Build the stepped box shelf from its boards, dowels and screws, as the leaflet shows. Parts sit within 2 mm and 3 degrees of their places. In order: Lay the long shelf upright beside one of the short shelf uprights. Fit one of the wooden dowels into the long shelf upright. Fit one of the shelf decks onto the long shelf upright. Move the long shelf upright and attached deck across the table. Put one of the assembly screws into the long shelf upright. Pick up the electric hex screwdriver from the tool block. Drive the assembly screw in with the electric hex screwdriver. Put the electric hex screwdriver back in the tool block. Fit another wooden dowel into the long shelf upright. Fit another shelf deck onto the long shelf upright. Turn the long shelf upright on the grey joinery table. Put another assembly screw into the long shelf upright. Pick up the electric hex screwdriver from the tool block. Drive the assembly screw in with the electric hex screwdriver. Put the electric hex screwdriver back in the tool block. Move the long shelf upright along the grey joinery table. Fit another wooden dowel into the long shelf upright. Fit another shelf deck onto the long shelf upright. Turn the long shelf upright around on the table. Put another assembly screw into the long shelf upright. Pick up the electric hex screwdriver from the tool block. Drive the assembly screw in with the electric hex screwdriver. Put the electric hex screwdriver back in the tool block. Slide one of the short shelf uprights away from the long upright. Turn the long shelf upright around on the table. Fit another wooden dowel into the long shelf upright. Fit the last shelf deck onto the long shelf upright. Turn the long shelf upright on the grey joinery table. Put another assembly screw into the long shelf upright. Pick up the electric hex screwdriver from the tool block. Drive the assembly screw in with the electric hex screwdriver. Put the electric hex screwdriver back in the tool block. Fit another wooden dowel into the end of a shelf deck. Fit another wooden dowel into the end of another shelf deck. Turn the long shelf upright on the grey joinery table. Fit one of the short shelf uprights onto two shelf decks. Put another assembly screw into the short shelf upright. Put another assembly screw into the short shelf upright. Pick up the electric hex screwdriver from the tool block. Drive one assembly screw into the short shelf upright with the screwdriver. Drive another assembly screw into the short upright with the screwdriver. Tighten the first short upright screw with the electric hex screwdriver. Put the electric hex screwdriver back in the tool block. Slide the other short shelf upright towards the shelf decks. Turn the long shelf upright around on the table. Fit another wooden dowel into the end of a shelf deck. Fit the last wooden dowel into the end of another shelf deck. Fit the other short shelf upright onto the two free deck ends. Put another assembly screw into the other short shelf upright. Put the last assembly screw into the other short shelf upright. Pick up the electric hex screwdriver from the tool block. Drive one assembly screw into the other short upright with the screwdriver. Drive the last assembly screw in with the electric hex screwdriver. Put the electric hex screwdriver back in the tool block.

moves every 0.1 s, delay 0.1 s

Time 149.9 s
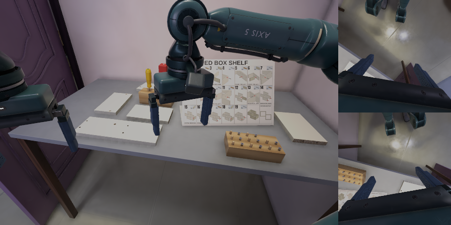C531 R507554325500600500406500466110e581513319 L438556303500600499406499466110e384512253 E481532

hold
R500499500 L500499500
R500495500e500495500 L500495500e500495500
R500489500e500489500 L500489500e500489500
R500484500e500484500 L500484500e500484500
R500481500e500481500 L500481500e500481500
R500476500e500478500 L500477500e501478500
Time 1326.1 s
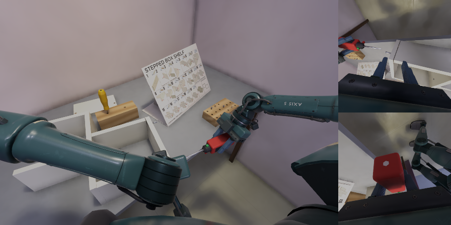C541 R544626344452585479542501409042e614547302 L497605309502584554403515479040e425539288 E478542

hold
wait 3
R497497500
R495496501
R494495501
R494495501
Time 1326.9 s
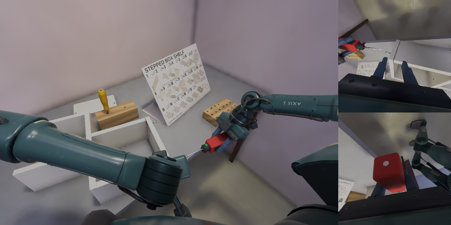C541 R543625344452585479541501409042e614547303 L497605309501584554403515479040e425539288 E478542

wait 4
R500499500
hold
hold
hold
R500498499 L506491509495499499500
L513482520488498498500
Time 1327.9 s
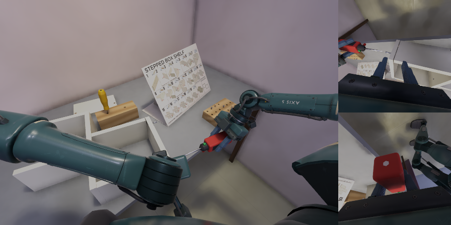C541 R542624344452585479541501409042e613547303 L497605309501584554403515479040e425539288 E478542

R500498500 L514477529480498497500
L511478532473497496500
L501487528469496494500
L491500521467496493500
L484509513467496493500
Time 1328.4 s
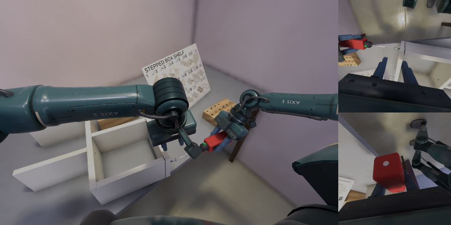C541 R541624344452585479541501409042e613547303 L502596323505598517406510468040e429537289 E478542

L483513508468496494500
L489511504474497496500
L495507502482498497500
L498503501491498499500
L499501501497499500500
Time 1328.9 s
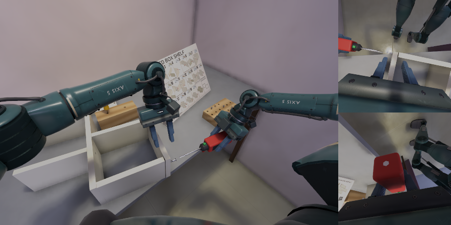C541 R541624344452585479541501409042e613547303 L496600327515594469409501460040e437546290 E478542

L500500500
hold
hold
hold
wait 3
L499513500
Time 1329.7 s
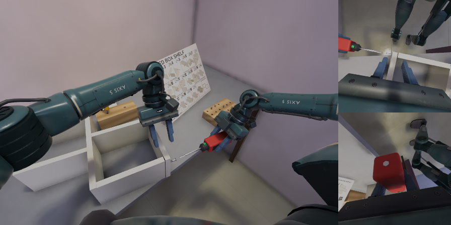C541 R541624344452585479541501409042e613547303 L496600328516592464409500459040e439547290 E478542

L499527500501500501500
L499535500
L500536500
L500533500
L500527500
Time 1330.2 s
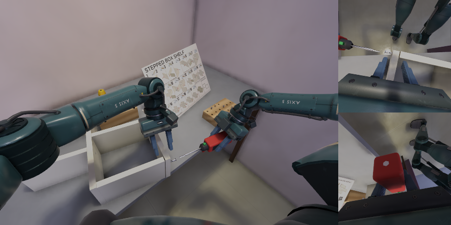C541 R541624344452585479542501409042e613547303 L495614328515592465409499459040e440553289 E478542

L500515500
L500505500
hold
hold
hold
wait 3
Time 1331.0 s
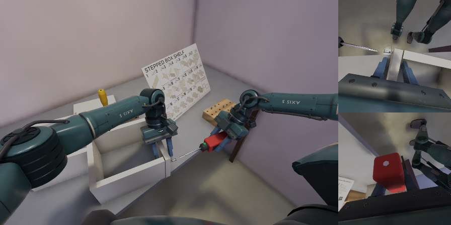C541 R541624344452585479541501409042e613547303 L495621328515593465409499459040e442557288 E478542

hold
R499498497
R498497495
R498497497
R499498499
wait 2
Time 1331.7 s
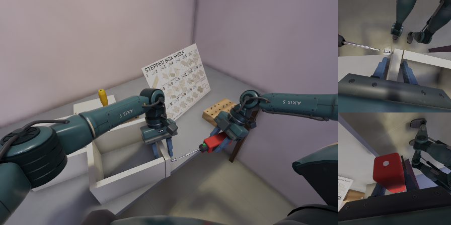C541 R541623343452585479542501409042e614547303 L495621328515593465409499459040e442557288 E478542

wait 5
L500500500500500500460
hold
hold
R501499501
hold
R500499500
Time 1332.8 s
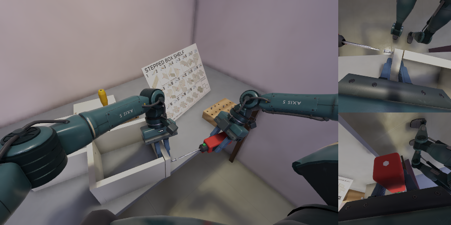C541 R541623343452585479541501409042e614547303 L495621328515593465409499459018e442557288 E478542

hold
hold
hold
hold
hold
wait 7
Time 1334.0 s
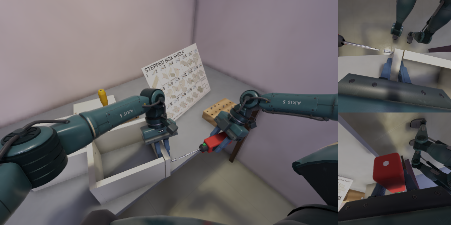C541 R541623343452585479542501409042e614547302 L495621328515593465409499459018e442557288 E478542

R497499499
R494499498
R494498497
R496498498
R498499499
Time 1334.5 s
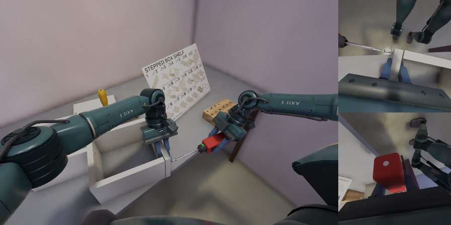C541 R539623342452585478542501409042e613547303 L495621328515593465409499459018e443557288 E478542

R498499499
R498499499
R497499499
R497499499
R497499499
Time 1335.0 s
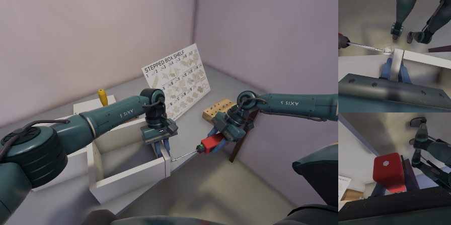C541 R538623342452585479542501409042e613547303 L495621328515593465409499459018e442557288 E478542

L501500500
R497499499 L501500500500499499500
L502500501
R496499498 L503500501
R495499498 L504500502501498498500
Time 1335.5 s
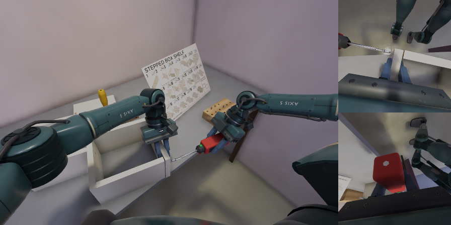C541 R538623342452585479542501409042e613547303 L495621328515593465409499459018e443557288 E478542

R495499498 L505500502
hold
hold
hold
hold
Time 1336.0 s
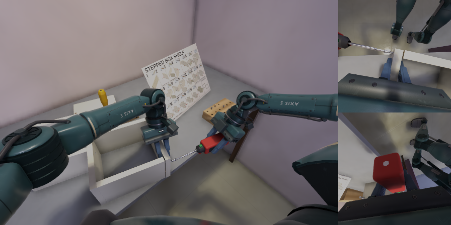C541 R538623342452585479542502409042e613547303 L495621328515593465409499459018e443557288 E478542

R495499498
hold
R494499497
hold
hold
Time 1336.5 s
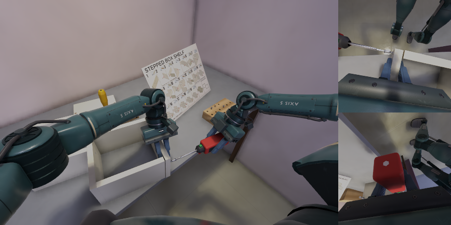C541 R537623341452585480542502409042e613547303 L495621328515593465409499459018e443557288 E478542

R494499497
R493499497
hold
R493499497
hold
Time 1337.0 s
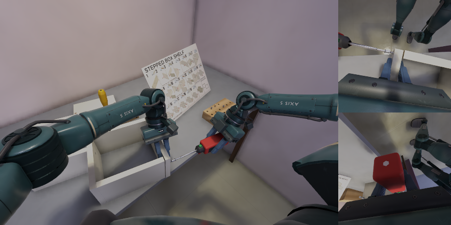C541 R537623341452585480542502409042e613547303 L495621328515593465409499459018e443557288 E478542

R493499497
R493499497
hold
hold
hold
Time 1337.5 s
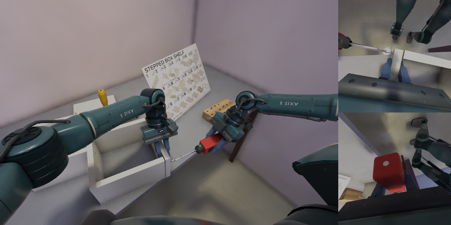C541 R537623341452585480542502409042e613547303 L495621328515593465409499459018e443557288 E478542

hold
hold
R494499497
hold
R494499497
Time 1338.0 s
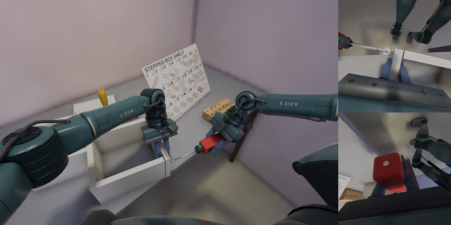C541 R537623341452585480542502409042e613547303 L495621328515593465409499459018e443557288 E478542

hold
R493499497
hold
R493499496
R493499496
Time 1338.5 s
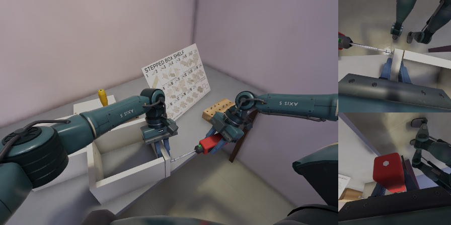C541 R536623341452585480542502409042e613547303 L495621328515593465409499459018e443557288 E478542

R492499496
R492498496498500501500 L506500502
hold
R492499496
hold
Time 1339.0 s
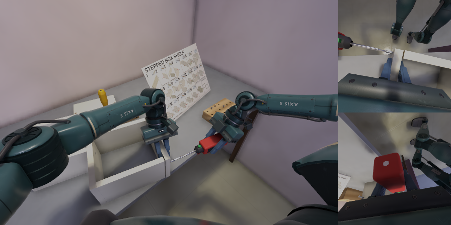C541 R536623341452585480542503409042e613547303 L495621328515593465409499459018e443557288 E478542

R492498496
hold
R492498496
hold
R492499496
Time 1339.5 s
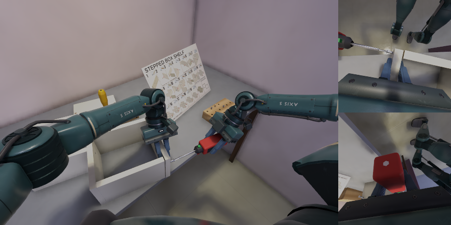C541 R536623341452586480542503409042e613547303 L495621328515593465409499459018e443557288 E478542

R491498495
hold
hold
hold
R491498495
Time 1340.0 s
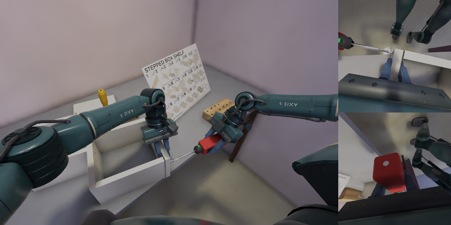C541 R536623341451585480542503409042e613547303 L495621328514593465409499459018e443557288 E478542

hold
hold
R491498495
hold
R490498495
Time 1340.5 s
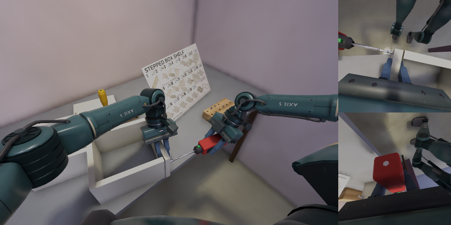C541 R535623341451585480542503409042e613547303 L495621328514593465409499459018e443557288 E478542

hold
hold
hold
hold
R491498495
